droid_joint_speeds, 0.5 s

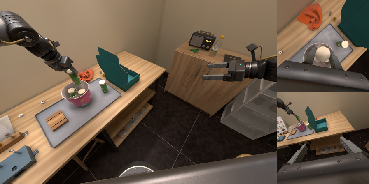R joints -6 79 27 121 -51 19 -94, 479 -392 311, 59 67 -44, 72 -69 -8, 110. L joints 117 36 -123 85 -57 10 -53, 670 324 233, 36 -8 -93, -23 -97 0, 43. Torso joints 724. Base. Camera 127 -10 617, 65 -8 -75, -13 -99 0

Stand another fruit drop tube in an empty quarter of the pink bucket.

[-0.01, -0.01, 0.01, 0.00, -0.01, 0.00, -0.01, 0.00, -0.35, 0.04, -0.05, 0.05, 0.28, -0.30, 0.00, 0.63, 0.003, 0.000, 0.000, 0.000]
